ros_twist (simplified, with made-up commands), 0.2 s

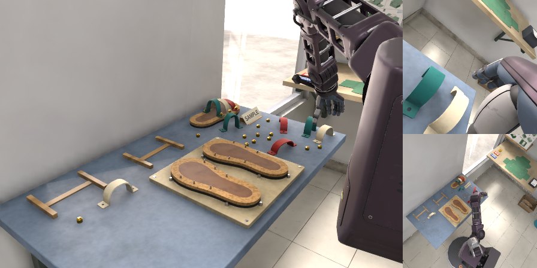R 239 -670 80, 0 0 -100, -29 -96 0, 81, tips 13 -17 100, 17 94 102, 3 96 101, -11 96 99, -23 92 83. Base. Camera 120 418 513, 41 -80 -44, -89 -46 2

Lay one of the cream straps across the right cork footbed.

twist: {linear: {x: -0.035, y: -0.076, z: -0.010}, angular: {x: -0.02, y: 0.02, z: -0.12}}
gripper: {position: 0.081}
thumb: {thumb_x: 0.000, thumb_y: 0.000, thumb_z: 0.000}
index: {index_x: 0.000, index_y: 0.000, index_z: 0.000}
middle: {middle_x: 0.000, middle_y: 0.000, middle_z: 0.000}
ring: {ring_x: 0.000, ring_y: 0.000, ring_z: 0.000}
little: {little_x: 0.000, little_y: 0.000, little_z: 0.000}
cmd_vel: {linear: {x: 0.000, y: 0.000}, angular: {z: 0.00}}
